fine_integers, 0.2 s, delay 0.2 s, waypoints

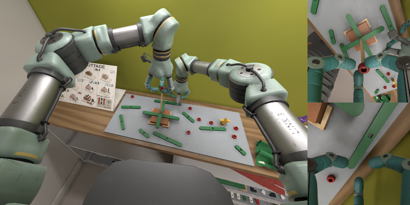R 644 -75 40, 4 -1 -100, 100 -9 4, 39, tips 0 -28 133, 23 14 132, -24 14 132. L 515 25 215, 0 0 -100, 99 -13 0, 18, tips 0 20 133, 12 -7 131, -15 -9 133. Base. Camera 107 9 566, 69 7 -72, 11 -99 0
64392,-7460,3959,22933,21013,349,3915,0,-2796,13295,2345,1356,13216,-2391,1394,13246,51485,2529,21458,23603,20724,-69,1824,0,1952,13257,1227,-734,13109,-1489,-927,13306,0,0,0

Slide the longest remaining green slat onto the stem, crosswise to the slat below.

64332,-7521,3874,22948,21004,459,3909,0,-2821,13199,2373,1364,13230,-2327,1438,13211,51512,2517,20830,23614,20789,-8,1421,0,1742,13151,1204,-722,13092,-1257,-574,13141,45,21,-6
